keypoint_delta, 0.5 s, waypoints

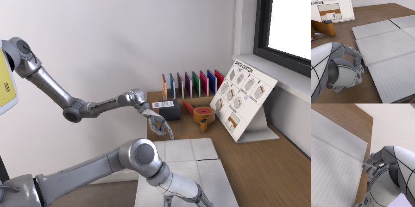R 39 531 470, 0 100 0, 99 0 -16, 79, tips 11 3 134, 24 99 135, 7 99 135, -11 99 131. L -42 557 911, -8 85 -53, -100 -7 3, 0, tips 27 -86 101, 27 -122 130, 5 -43 70, -11 -40 63. Base. Camera 1365, -3 38 92, 100 9 0

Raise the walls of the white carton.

R501491517495500503504500501t500499500i503499501m500500500r500500500 L502506500494492490494492489t500500501i509507502m500500499r500500500 B500500500
